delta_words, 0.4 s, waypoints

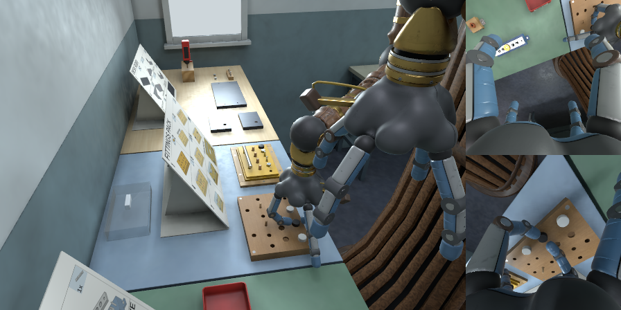R 164 640 615, 0 100 0, -99 0 -15, 24, tips 0 -22 163, 146 0 157, 0 22 163, -146 0 158. L 203 310 349, 0 100 1, -52 0 85, 195, tips 0 110 179, 110 0 179, 0 -110 179, -110 0 179. Base. Camera 672, -1 56 83, 100 2 0

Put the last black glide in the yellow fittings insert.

R left 1 away 1 close 7t500506499i500500500m500495500r500500500 L right 0 tipaway 0 B500500500
